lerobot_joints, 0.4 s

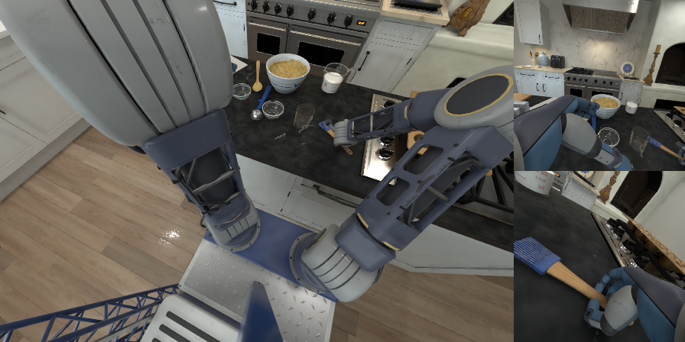R joints 25 42 38 122 -115 44 154, 712 -135 -3, 18 16 -97, 70 -71 1, 4, tips 15 26 89, 19 49 91, 5 36 58, -8 34 51. L joints 56 -3 0 129 78 69 -58, 535 278 308, 39 -75 -54, -91 -40 -10, 81, tips 13 10 103, 18 -89 104, 3 -89 105, -11 -90 102. Torso joints 532. Camera 122 26 619, 44 19 -88, 39 -92 0
{"right_j1.pos": 24.9, "right_j2.pos": 42.5, "right_j3.pos": 37.5, "right_j4.pos": 122.2, "right_j5.pos": -115.2, "right_j6.pos": 44.2, "right_j7.pos": 153.8, "right_grip.pos": 5, "right_thumb_x.pos": 15.0, "right_thumb_y.pos": 25.9, "right_thumb_z.pos": 89.4, "right_index_x.pos": 18.6, "right_index_y.pos": 49.3, "right_index_z.pos": 91.2, "right_middle_x.pos": 4.9, "right_middle_y.pos": 36.4, "right_middle_z.pos": 57.9, "right_ring_x.pos": -8.5, "right_ring_y.pos": 33.8, "right_ring_z.pos": 51.2, "left_j1.pos": 56.4, "left_j2.pos": -3.0, "left_j3.pos": -0.4, "left_j4.pos": 129.5, "left_j5.pos": 77.9, "left_j6.pos": 69.2, "left_j7.pos": -57.9, "left_grip.pos": 100, "left_thumb_x.pos": 12.6, "left_thumb_y.pos": 10.3, "left_thumb_z.pos": 103.3, "left_index_x.pos": 17.8, "left_index_y.pos": -89.0, "left_index_z.pos": 104.3, "left_middle_x.pos": 3.3, "left_middle_y.pos": -89.5, "left_middle_z.pos": 105.3, "left_ring_x.pos": -10.6, "left_ring_y.pos": -90.1, "left_ring_z.pos": 102.1, "t1.pos": 531.8}

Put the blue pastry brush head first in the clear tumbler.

{"right_j1.pos": 24.6, "right_j2.pos": 41.9, "right_j3.pos": 37.1, "right_j4.pos": 121.9, "right_j5.pos": -115.1, "right_j6.pos": 44.1, "right_j7.pos": 151.8, "right_grip.pos": 0, "right_thumb_x.pos": 16.0, "right_thumb_y.pos": 36.4, "right_thumb_z.pos": 85.4, "right_index_x.pos": 17.7, "right_index_y.pos": 38.5, "right_index_z.pos": 85.7, "right_middle_x.pos": 5.9, "right_middle_y.pos": 36.4, "right_middle_z.pos": 55.3, "right_ring_x.pos": -8.5, "right_ring_y.pos": 34.3, "right_ring_z.pos": 48.3, "left_j1.pos": 56.4, "left_j2.pos": -3.0, "left_j3.pos": -0.4, "left_j4.pos": 129.5, "left_j5.pos": 77.9, "left_j6.pos": 69.2, "left_j7.pos": -57.9, "left_grip.pos": 100, "left_thumb_x.pos": 12.6, "left_thumb_y.pos": 10.3, "left_thumb_z.pos": 103.3, "left_index_x.pos": 17.8, "left_index_y.pos": -89.0, "left_index_z.pos": 104.3, "left_middle_x.pos": 3.3, "left_middle_y.pos": -89.5, "left_middle_z.pos": 105.3, "left_ring_x.pos": -10.6, "left_ring_y.pos": -90.1, "left_ring_z.pos": 102.1, "t1.pos": 531.7}
